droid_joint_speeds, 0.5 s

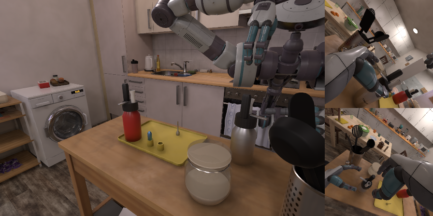R joints 5 126 68 134 100 -92 92, 502 -182 356, -1 -1 -100, 94 -34 0, 60, tips 21 18 153, 30 98 154, 6 98 154. L joints 73 41 -55 137 18 -37 129, 571 -121 181, -1 -100 -7, -100 1 0, 108, tips 21 6 153, 30 -122 155, 6 -122 155. Torso joints 381. Base. Camera 1152 -271 409, -88 -33 -34, -34 94 -3

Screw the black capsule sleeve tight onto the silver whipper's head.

[0.00, 0.00, 0.00, 0.00, 0.00, 0.00, 0.00, 0.49, 0.000, 0.000, 0.000, 0.000, 0.000, 0.000, 0.000, 0.000, 0.000, 0.04, 0.04, 0.02, 0.01, 0.07, 0.01, 0.00, 0.09, 0.000, 0.000, 0.000, 0.000, 0.000, 0.000, 0.000, 0.000, 0.000, 0.002, 0.000, 0.000, 0.000]
